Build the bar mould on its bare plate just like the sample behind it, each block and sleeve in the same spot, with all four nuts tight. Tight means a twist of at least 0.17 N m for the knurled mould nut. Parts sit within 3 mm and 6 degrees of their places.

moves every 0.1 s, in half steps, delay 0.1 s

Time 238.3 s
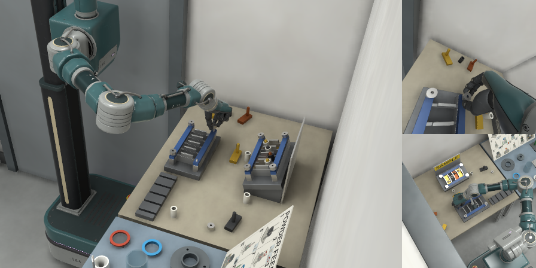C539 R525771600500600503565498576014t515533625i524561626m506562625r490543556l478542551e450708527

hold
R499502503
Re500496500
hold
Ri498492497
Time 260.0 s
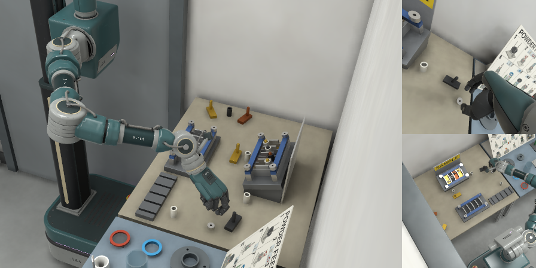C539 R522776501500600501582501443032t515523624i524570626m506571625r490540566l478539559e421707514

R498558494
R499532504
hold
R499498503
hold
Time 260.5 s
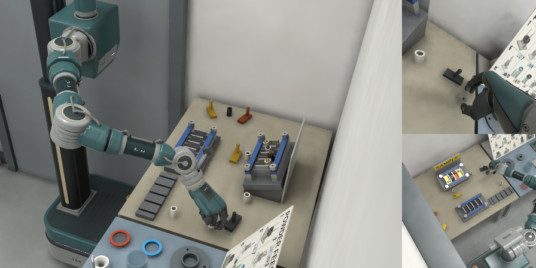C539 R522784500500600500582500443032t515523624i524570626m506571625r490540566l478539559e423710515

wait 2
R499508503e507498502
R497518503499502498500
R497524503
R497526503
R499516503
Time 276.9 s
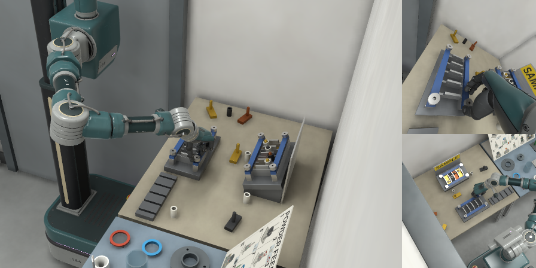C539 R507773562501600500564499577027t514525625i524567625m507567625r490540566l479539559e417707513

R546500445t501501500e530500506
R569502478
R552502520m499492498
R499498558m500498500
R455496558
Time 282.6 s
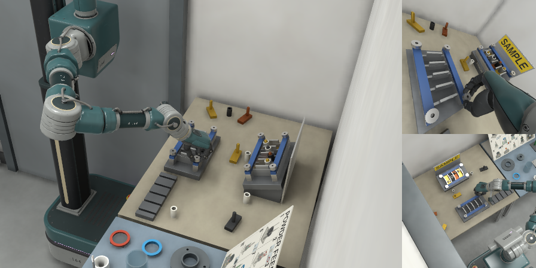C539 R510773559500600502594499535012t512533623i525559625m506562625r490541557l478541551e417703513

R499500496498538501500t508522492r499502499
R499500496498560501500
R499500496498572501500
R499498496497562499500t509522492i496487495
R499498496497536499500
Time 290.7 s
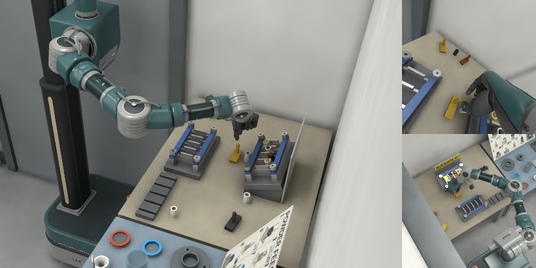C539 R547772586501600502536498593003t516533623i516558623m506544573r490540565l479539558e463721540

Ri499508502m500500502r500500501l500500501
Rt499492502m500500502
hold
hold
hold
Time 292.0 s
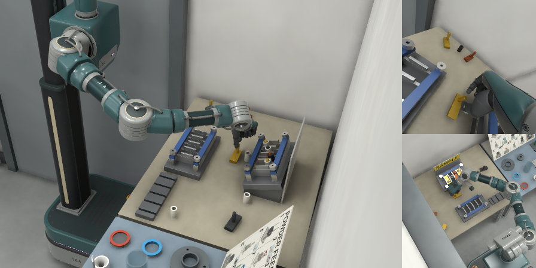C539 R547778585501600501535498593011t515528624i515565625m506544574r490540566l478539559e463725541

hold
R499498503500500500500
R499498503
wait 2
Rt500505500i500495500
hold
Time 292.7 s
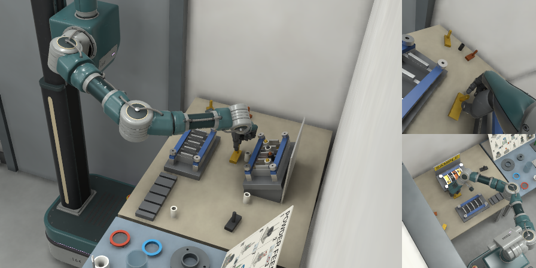C539 R547780585501600501536498593010t515529624i515565625m506544574r490540566l478539559e463725542

Rt500505500i500495500
Rt500505500i501495500
Rt500504500i501495500
Rt500504500i500499500
Rt500502499i500496499
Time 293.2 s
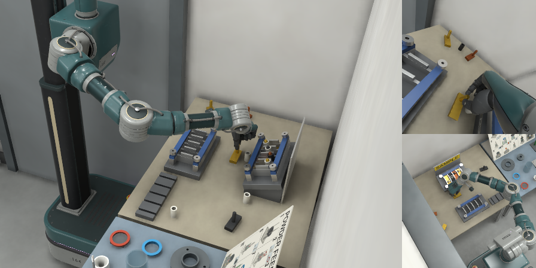C539 R547780585501600501535498593001t515535624i516559626m506544574r490540566l479539559e463725542

Rt501508497i501491497m500500499r500500499l501500499
Rt501512496i502485495m500500497r500500497l501500497
Rt502514495i503485494
Rt501514495i503485494m500500497r500500497
Rm500500497r500500497l501500498
Ri502486495m500500497l501501498
Rm500500497r500500497l500500498
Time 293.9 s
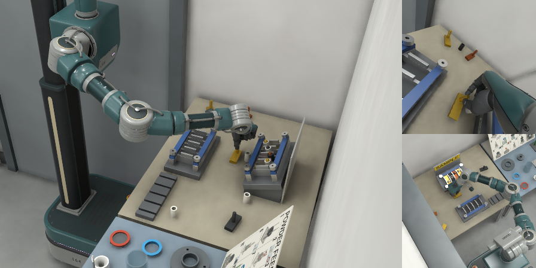C539 R547780585501600501536498593000t515536624i517557625m506544569r490540562l479539556e463725542

Rm500500497r500500497l500500498
R499494503
R499476503m500500497r500501498l500501498
R499454503
R499432503
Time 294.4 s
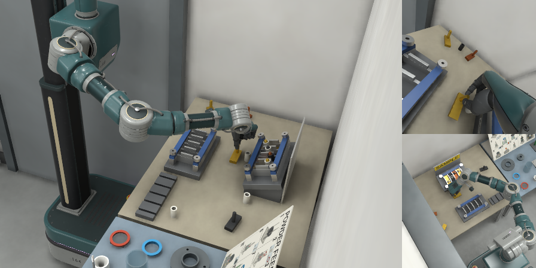C539 R547778585501600502536498593000t515536624i516558626m507544565r490540558l479540553e463723541

R494422502500504500500m500501498r499501499l500501499e500458487
R484416497500518500500
R469422490498534501500
R451444481498552501500r500501499l500501499
R439464477500566500500
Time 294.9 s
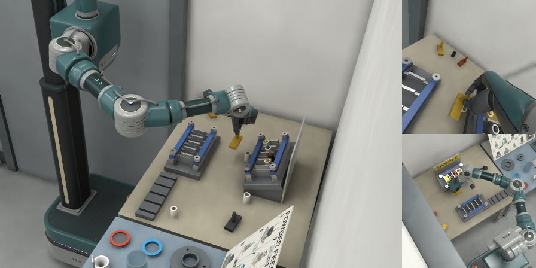C539 R543759584501600501550499587000t515536624i516558626m507545563r490541557l478541551e455713532

R432484475500574500500
R432492475500576500500
R432498477500576500500
R432498477502576499500e433480467
R430498476503576501500
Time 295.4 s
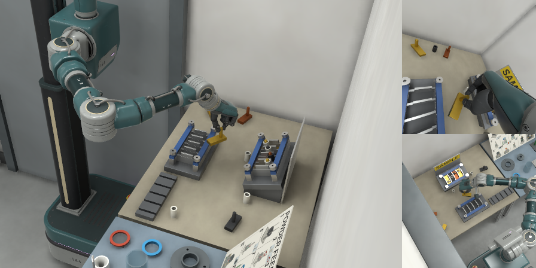C539 R525757576501600500594499535000t515536624i516558626m507545563r490542556l478542551e435708519

R432498475501576502500
R434502475501576502500
R437506478500572500500t503514496r500501499
R449514482498558501500
R466520489499540503500
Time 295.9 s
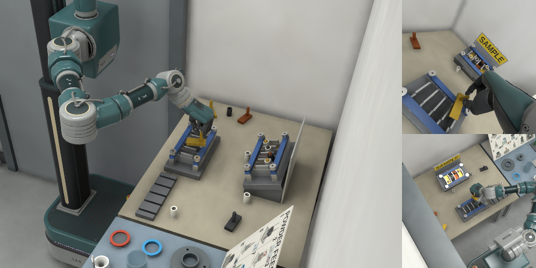C539 R510758571502600501598499479001t516536624i516557625m507545563r490543556l478542551e427708516

R483516495499522503500
hold
hold
R499498503
Rt501515495
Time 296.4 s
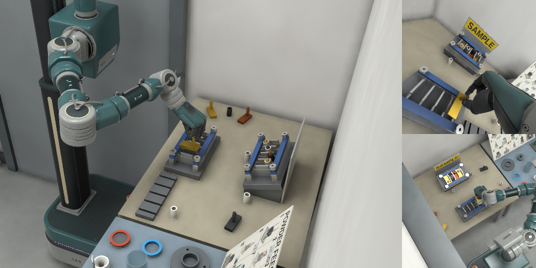C539 R507760569501600500594499466001t517536625i516557625m507545563r490543556l478542551e427709516

hold
hold
R499502503501498504500
R501506502501494508500
R501510502501492510500e503496501
R501512502502490512500e505492502
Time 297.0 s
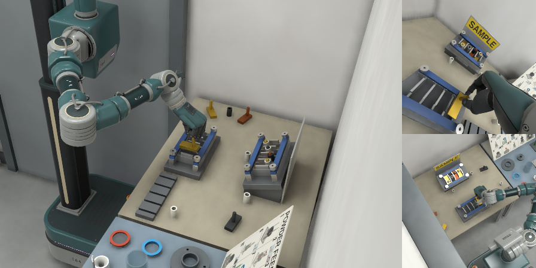C539 R507762569496600501595504470001t516536625i516557625m507545563r490543556l478542551e428709516

R501514502501492510500
R501512502500496506500
R499512503
R499512503
R499508503
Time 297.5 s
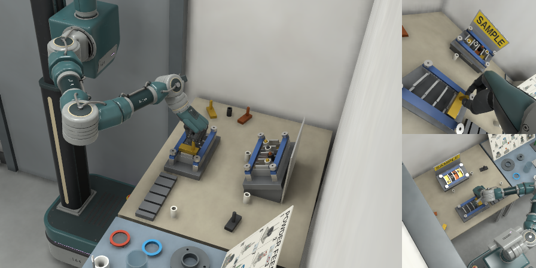C539 R507765569491600501596509473001t516536625i516557625m507545563r490543556l478542551e429709517

Rt500515495
R499498503500498500500
hold
hold
R499510503
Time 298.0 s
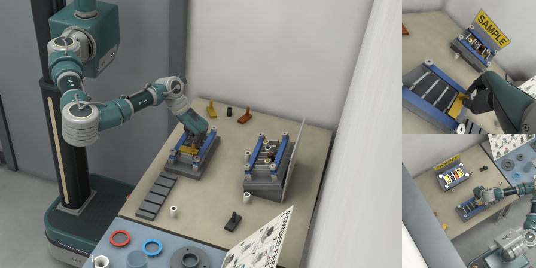C539 R507766569491600501596509474001t516536625i516557625m507545563r490543556l478542551e429710517

R499526503501500502500
R499536503
R499534503501498502500
R499526503
R499516503
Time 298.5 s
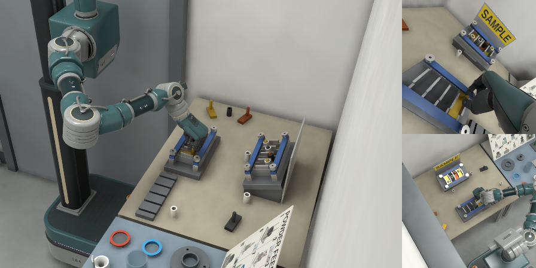C539 R507774569490599502596510474001t516536625i516557625m507545563r490543556l478542551e429713517

R499506503
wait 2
R499502503t500511496i501490496
Rt500504499i500497499
Rt500499500i500501500
Rt500499500i500501500
Rt500498500i500502500
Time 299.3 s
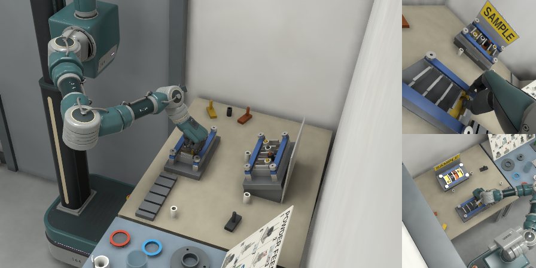C539 R507775569490599502596510475003t516534625i516559626m507545563r490543556l478542551e429714517

Rt500498500i500502500
Rt500494500i499506500m500500502r500499501l500499501
Rt500495500i499507500m500501504r500499502
Rt500497499i499508500m500500505r500499505l501498505
Ri499508501m500498507r500499504l501499504
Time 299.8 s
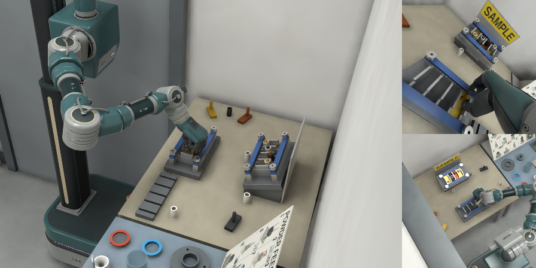C539 R507775569490599502596510475010t515528625i516561624m507545566r490542558l478541552e429714517

Ri499508501m500498506r500499506l501498506
Ri498508501m500500503r500499505
Ri498509502m500500502r500499505l500499504
Rm499500502r500500502
Ri498509502r500500501
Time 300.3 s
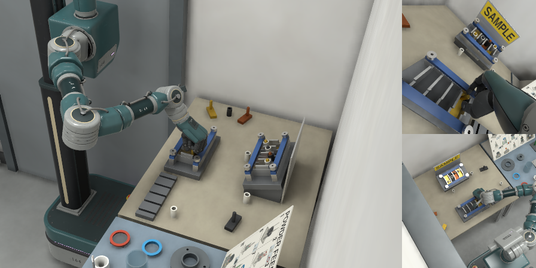C539 R507775569490599502596510475009t516529624i515563624m506543573r490540565l478539559e429714517

Ri498510502
R503490503t500502500i500502501
R505468507500498500500t500507499i501496499m500500498r500500498l501501498
R518454527499488498500t500499501i500502501m500500501r500500501l501500500
R536450559499474498500r500500501e549478519
R557466588499462496500i499503501l500500501e575484533
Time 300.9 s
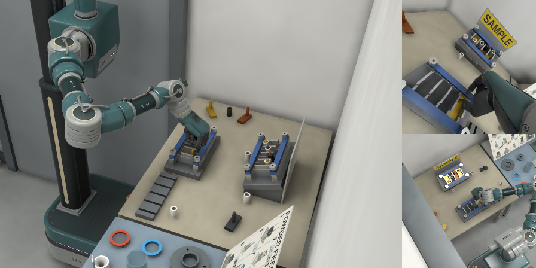C539 R510768574490600501598510482009t515530624i516565626m506543574r490540566l479539559e434711518

R570482602501456496500e585490542
R574496607501452496500
R574498607502452495500
R572498608502452495500
R572500608502452495500
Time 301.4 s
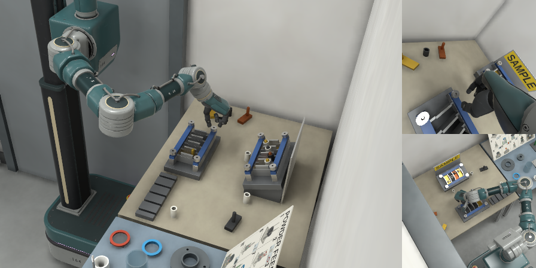C539 R529765600494600498597506522011t515528625i515565626m506543574r490540566l479539559e455711531

R575500609502452495500e575506573
R575500609504452494500e574506582
R576498607504452494500
R574500605504452494500
R572506602504454494500
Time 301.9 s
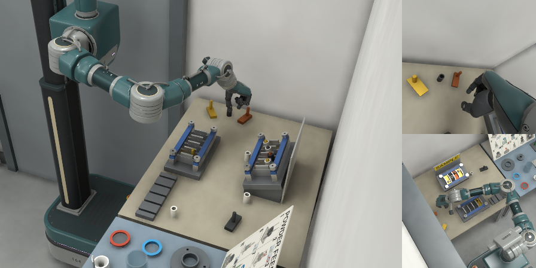C539 R550765629498600500577502563011t515528625i515565626m506543574r490540566l479539559e473713552

R566520597504456494500
R552534575503466497500
R531546544501480497500
R512542517501492497500
hold
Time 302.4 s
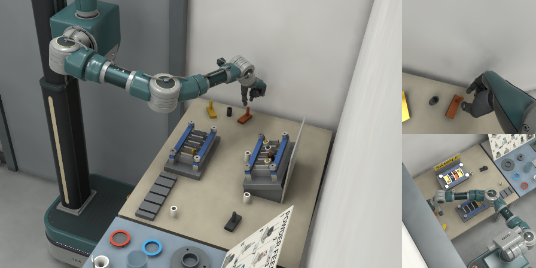C539 R560774642500600501563499578011t515528625i515565626m506543574r490540566l479539559e481721572

R498506501
R498500501500500500500
R498500501
hold
hold
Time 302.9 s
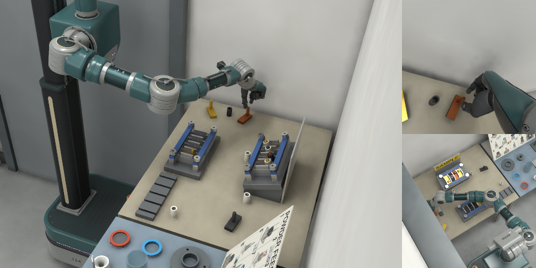C539 R560774642500600502563499578011t515528625i515565626m506543574r490540566l479539559e481722572

hold
R500510500
R500520500e500508506
R498528501e498512505
R498526501e500510506
R496518501
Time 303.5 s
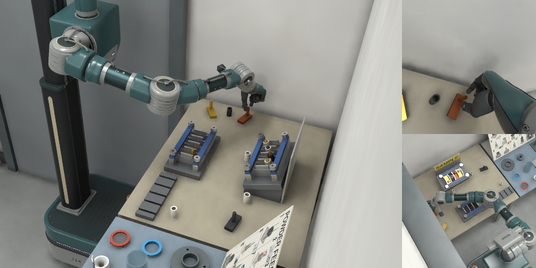C539 R560779641500600502563499578011t515528625i515565626m506543574r490540566l479539559e481723573

R499508503
R499500503
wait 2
Rt500507500i501494500
hold
Rt499507500i500494500
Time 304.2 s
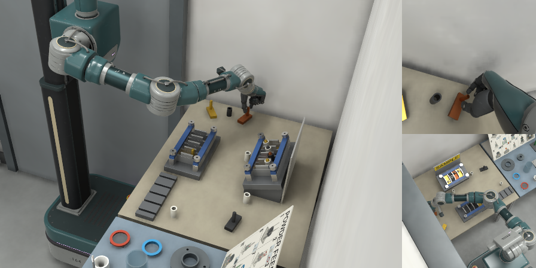C539 R560780642500600502563499578007t515531625i516563626m506543574r490540566l479539559e481724573

Rt499506500i500494500
Rt500506500i500499500
Rt501503499i501495499
Rt501508496i502490496m500500498r500500498l500500499
Rt501513494i502485494m500500497r500500497l500500497
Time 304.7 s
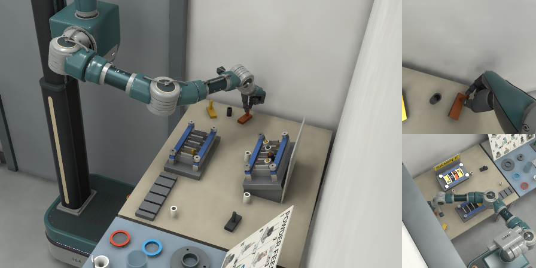C539 R560780642500600502563499578001t515536625i516560626m506543574r490540566l479539559e481724573

Rt501515495i502484494m500500497l501500497
Rt501515495i502486495m500500497r500500497
Rt502515495m500500497r500500497l501501498
Rm500500497l500500498
Rm500500497r500500497l500500498
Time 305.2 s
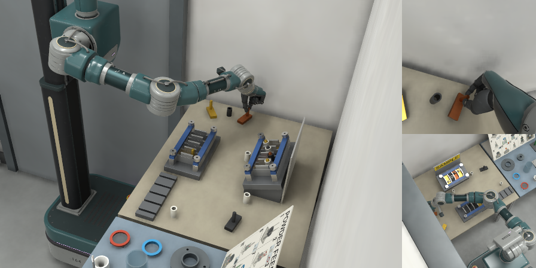C539 R560780642500600502563499578000t515536624i516558625m506544569r490540561l479540555e481724573

R498494501m500500497l500500498
R498474501m500500497r500500497l500501498
R498450501
R496426501m500500497r499501498l500501498
R493416498500504500500
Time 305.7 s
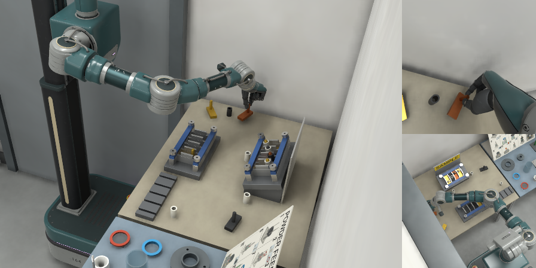C539 R560770641500600502563498578000t515536624i516558625m506544565r490541557l479541552e481720571

R483414483500512500500
R470422464500520500500m500501498r500501499l500501499e484450442
R452448436500534500500e467452414
R438472420500544500500
R427490409498550501500r500502499
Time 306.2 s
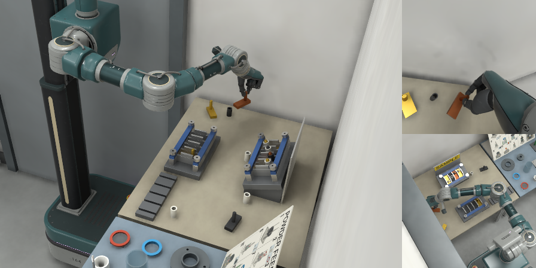C539 R550757628501600502581498559000t515536624i516558625m506545563r490542556l478542551e475709555

R425494408498552501500
R425498408501552502500
R427500407501552502500
R427500407499552503500e436490434
R427500409499552503500
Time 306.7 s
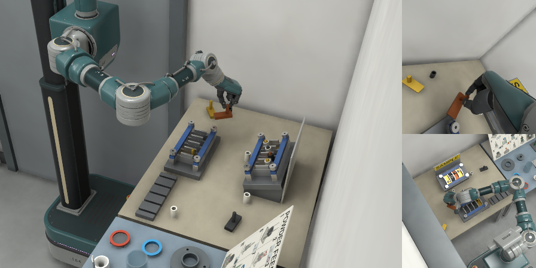C539 R533757607501600501597498523000t516536624i516558625m506545563r490543556l478542551e458706534

R427498409499552503500
R427500407499554503500
R427500409499552503500e431498455
R431504414499548503500e433496460
R446514432499538503500
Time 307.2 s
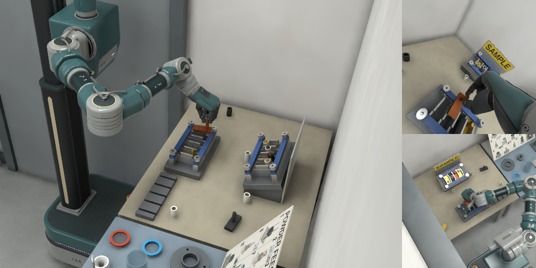C539 R515757584501600501598499479000t516536624i516558625m506545563r490543556l478542551e441705522

R462524452499528503500
R479520478499516503500
hold
hold
R499498503
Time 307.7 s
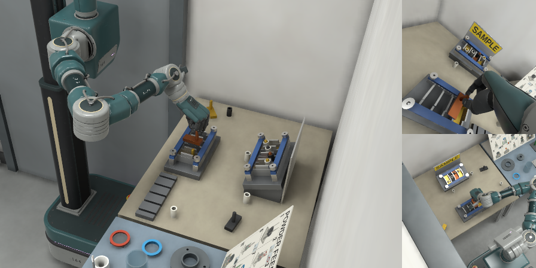C539 R510760577500600501594500466000t516536624i516558625m506545563r490543556l478542551e436707519

hold
hold
hold
R501502502501496502500
R501506502499492504500
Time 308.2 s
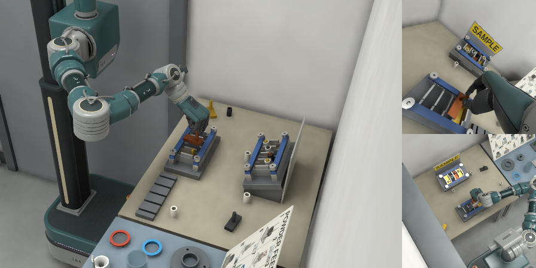C539 R510761577500600501594501467000t516536624i516558625m506545563r490543556l478542551e436707519

R501510502501488508500
R501512502501486510500
R503512501503486508500
R501512502502490506500
R499512503
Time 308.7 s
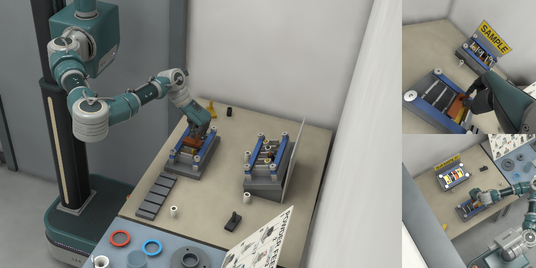C539 R510764577493600502597507477000t516536624i516558625m506545563r490543556l478542551e435708519

R499512504
R499508503
R499502503
Rt500515495
hold
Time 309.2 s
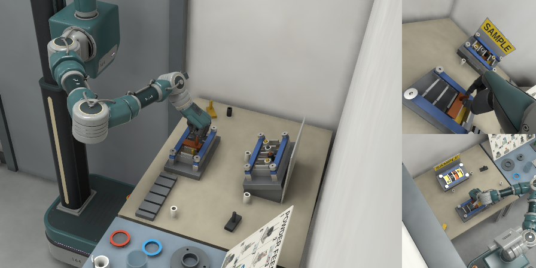C539 R510766577493600502597507478000t516536624i516558625m506545563r490543556l478542551e435709519

hold
R499512503498500501500
R499526503
R497536503
R499534503500498500500
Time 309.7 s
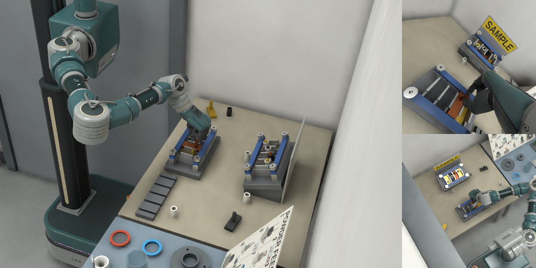C539 R510771577493600501597508477000t515536624i516558625m506545563r490543556l478542551e436711519

R498528501e498510501
R499518503e500502500
R499506503
hold
hold
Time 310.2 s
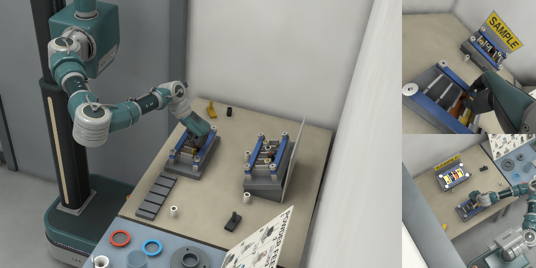C539 R510775577493600501597507478000t515536624i516557625m506545563r490543556l478542551e436712519

R499502503t500511496i502490496
Rt500504499i501496499
Rt500499500i500501500
Rt500499500i500502500
Rt500498500i499502500
Rt500498500i499502500
Rt500494500i499506500m500500502r500499501l500499501
Rt500495500i499507500r500499502
Rt500497500i499508500m500499507r500498506l501498505
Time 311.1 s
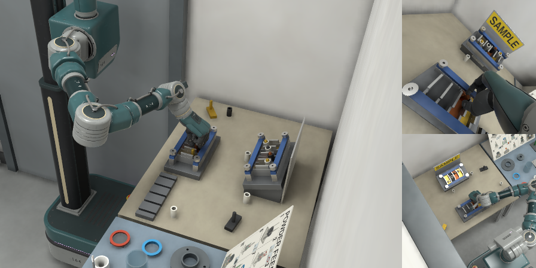C539 R510775577492600501597508478009t515529625i516561624m506545564r490542557l478541552e436713519

Ri499508501m500497506r500499504l500499504
Ri499508501m500499507r500499507l501499506
Rm500500505r500499505
Ri498508502l501499503
Ri498509502m500500502
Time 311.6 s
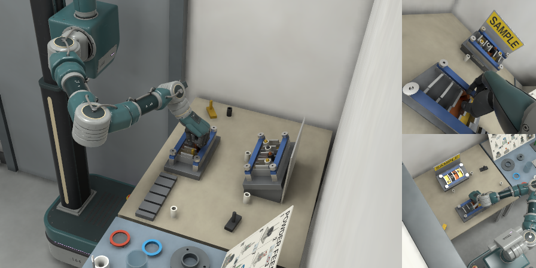C539 R509775577492600501597508478009t515529625i516562624m506543573r490540565l479539559e436712519

Rr500500501l500500501
Rm500500501
R501488497498502501500i498511502
R504466492500506500500
R513452470499524498500i499510502
R526454436499550496500i500498500
R537468406499572496500i501493499
